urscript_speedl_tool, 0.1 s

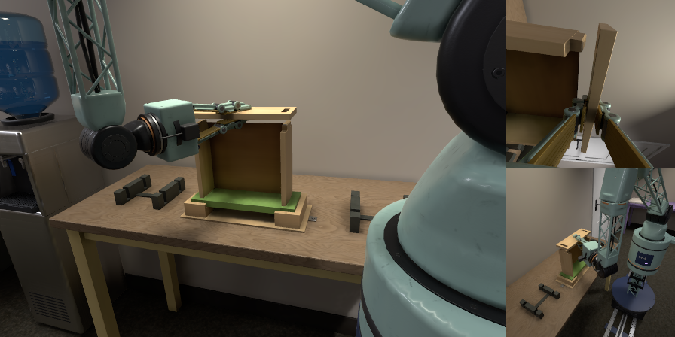R -38 139 799, 73 -3 68, -1 -100 -3, 14. Camera 431, -2 34 94, 100 5 0

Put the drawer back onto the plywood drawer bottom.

speedl(in_tool([0.001, 0.000, -0.001, -0.04, 0.00, 0.00]), a=5)
rq_move(255)
